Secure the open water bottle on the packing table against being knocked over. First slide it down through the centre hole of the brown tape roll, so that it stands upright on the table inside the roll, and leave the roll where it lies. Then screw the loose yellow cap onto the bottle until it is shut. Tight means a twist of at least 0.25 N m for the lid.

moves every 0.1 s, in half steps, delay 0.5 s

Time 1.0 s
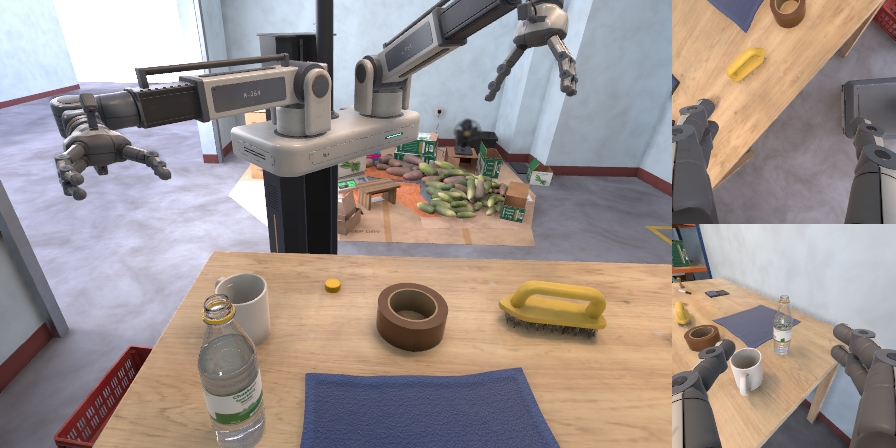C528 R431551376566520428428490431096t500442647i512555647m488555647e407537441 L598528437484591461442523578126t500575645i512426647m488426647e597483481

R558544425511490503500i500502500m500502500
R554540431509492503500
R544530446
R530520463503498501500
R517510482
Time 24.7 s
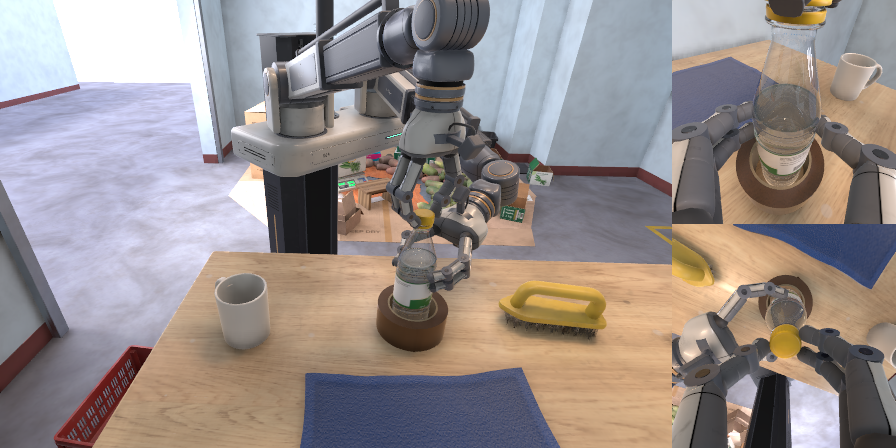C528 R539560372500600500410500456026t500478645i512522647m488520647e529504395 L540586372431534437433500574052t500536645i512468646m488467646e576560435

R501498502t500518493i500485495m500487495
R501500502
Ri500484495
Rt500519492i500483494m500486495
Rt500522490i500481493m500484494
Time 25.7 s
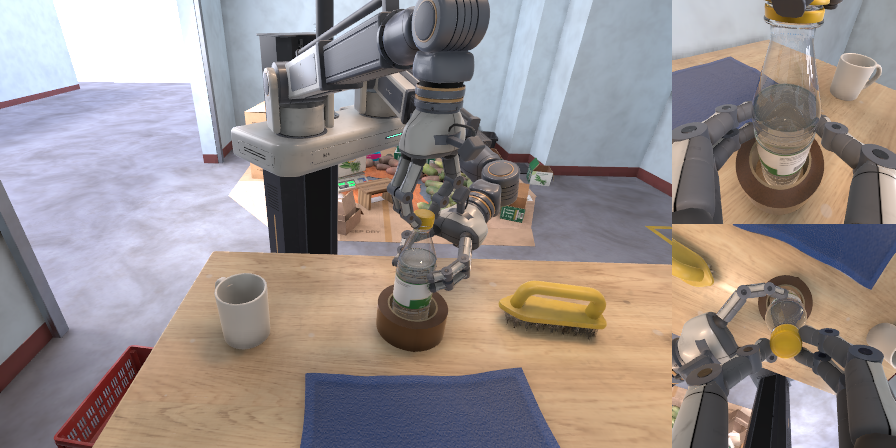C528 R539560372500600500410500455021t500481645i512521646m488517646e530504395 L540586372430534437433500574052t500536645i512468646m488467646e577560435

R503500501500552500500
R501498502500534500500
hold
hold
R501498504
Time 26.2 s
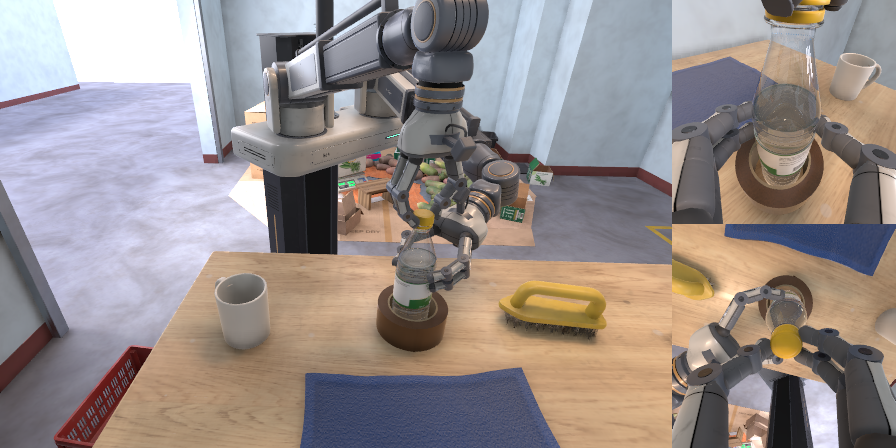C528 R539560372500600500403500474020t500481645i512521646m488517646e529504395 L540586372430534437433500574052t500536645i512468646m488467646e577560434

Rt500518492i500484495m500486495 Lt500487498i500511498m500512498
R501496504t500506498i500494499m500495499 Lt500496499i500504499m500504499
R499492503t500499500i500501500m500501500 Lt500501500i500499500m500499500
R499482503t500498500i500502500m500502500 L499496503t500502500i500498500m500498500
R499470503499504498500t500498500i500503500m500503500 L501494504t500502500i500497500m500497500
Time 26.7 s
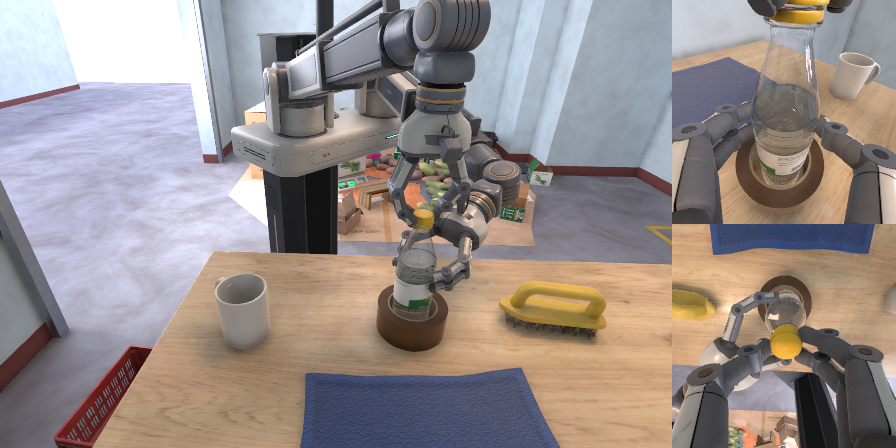C528 R539560372500600500400500492020t500481645i512521646m488517646e530505395 L540586372430534438434500575052t500535645i512467647m488466647e577560434

R495452506495502497500t500497500i500504500m500503500 L511492513t500503500i500496500m500496500
R488444508488502495500t500488500i500512500m500513500 L523488526502498499500t500512500i500487499m500488499
R473442515481500493500t500486500m500515500 L537482539503498497500t500520500i500479499m500481499
R460448519476500491500t500497500i500501500m500504500 L547472548505500496500t500524501i500476500m500476500
R447458523474500489500t500494500i500504500m500507500 L552464551505500494500t500525500i500474500m500474500
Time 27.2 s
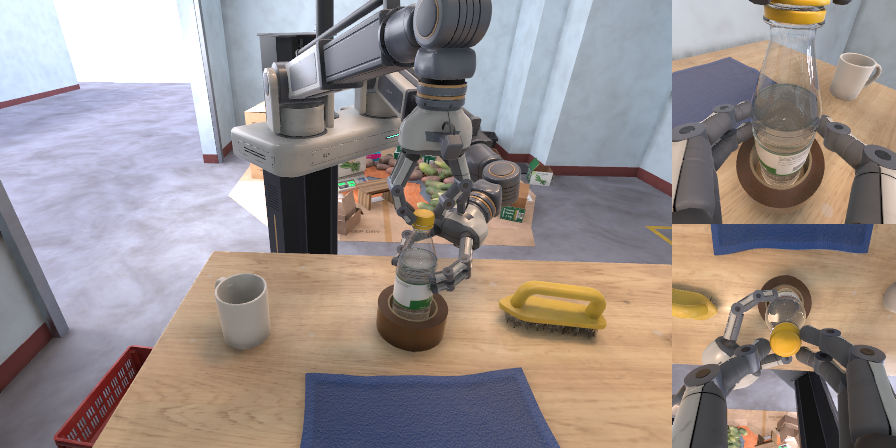C528 R539558372500600500400500493026t500478645i512523647m488519647e530504395 L540586372430534437433500574057t500538645i512464647m488464647e577560434

R443466524473500488500t500488500i500511500m500513500 L550458551505500494500t500515501i500485501m500485501
R444472522474500489500t500478500i500521500m500522500 L547454548i500490499m500490499
R452476520477500493500t500476500i500526500m500526500 L540454542503498497500t500505500i500496500
R463482516484502495500t500472500i500527500m500527500 L531462530503500497500t500503499
R475488512488500495500t500480501i500520500m500520500 L519474521503500497500i500499500
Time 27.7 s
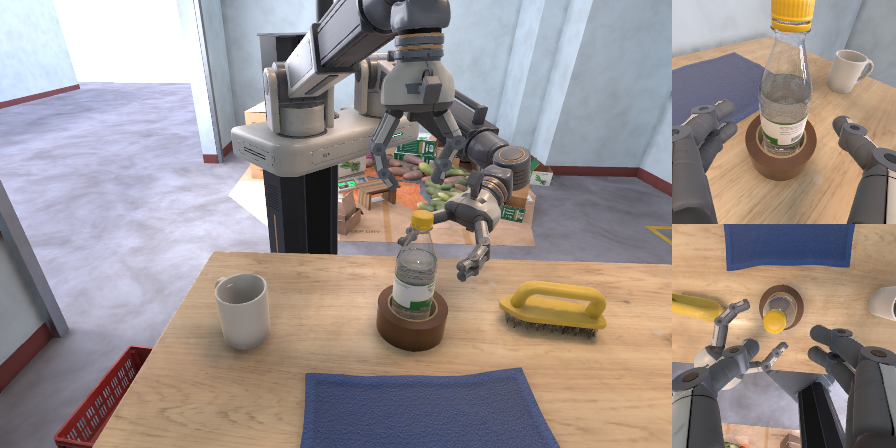C528 R533545375506599485400505493046t500468645i512532647m488531647e523494404 L549581380432537437432499574104t500562646i512441647m488441647e582555441

R487492506t500488500i500512499m500512499 L510486512m500499500
Rt500494500i500507499m500507499
Rt500495499
Rt500497499
hold
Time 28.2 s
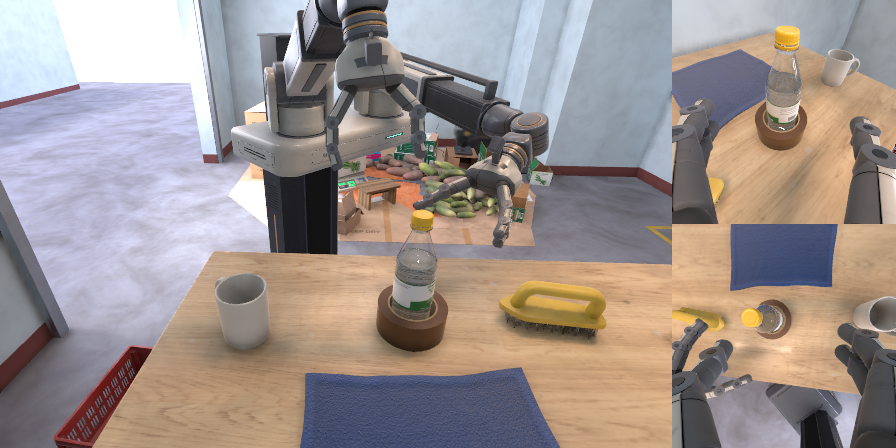C528 R521540379513593467401511492112t500435646i512564648m488564648e507492420 L560572390433542438432500573126t500575646i512426647m488427646e590544451

hold
hold
hold
L501496502
hold
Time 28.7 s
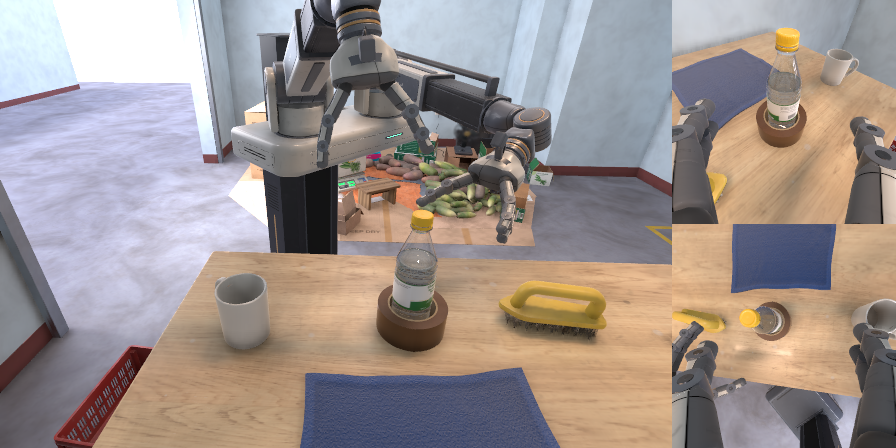C528 R520539379514593465401512491126t500425646i512574646m488574646e506493423 L560571391434542438432500573126t500575645i512426647m488426646e591543452

hold
hold
hold
hold
hold
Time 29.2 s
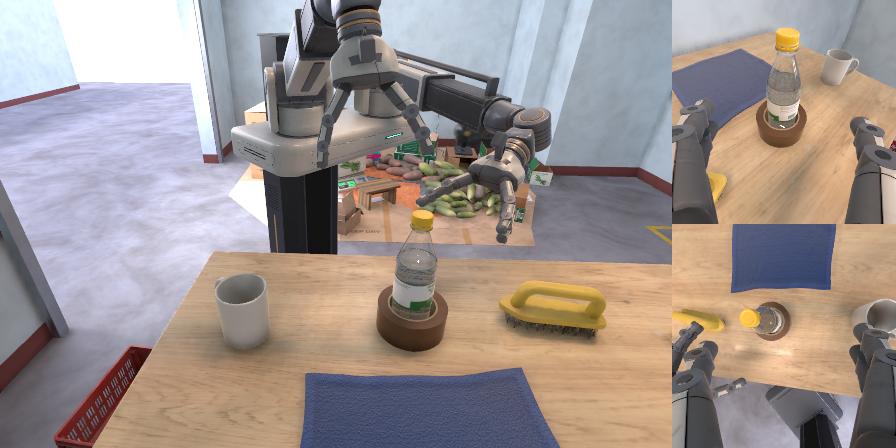C528 R520539379514593465401512491126t500425645i512574646m488574646e506493422 L560571391434542438432500573126t500575645i512426647m488426646e591543452

hold
hold
hold
hold
hold
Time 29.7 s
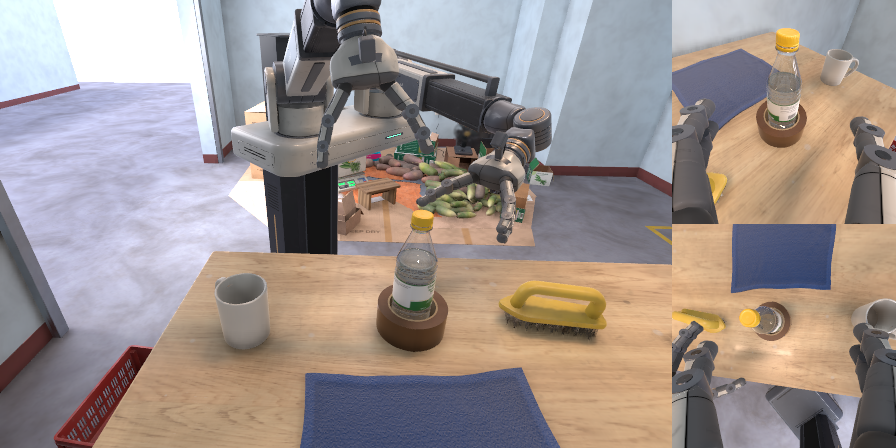C528 R520539379514593465401512491126t500425645i512574646m488574646e506493422 L560571391434542438432500573126t500575645i512426647m488426646e591543452

done
